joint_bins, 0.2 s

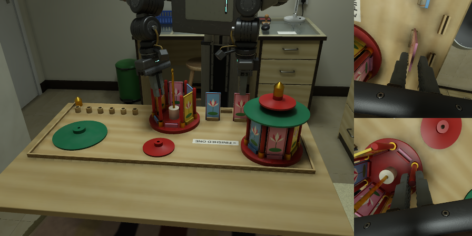R joints 101 0 -107 64 -67 18 -92, 622 -4 152, 6 18 -98, 94 -34 0, 11. L joints 115 31 -126 118 -61 9 99, 468 242 131, 0 0 -100, -96 -28 0, 18. Torso joints 695. Base. Camera 1472 455 595, -79 -37 -49, -40 91 -4

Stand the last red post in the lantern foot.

127 128 128 128 129 127 128 0 126 128 128 128 129 126 128 42 128 128 128 128
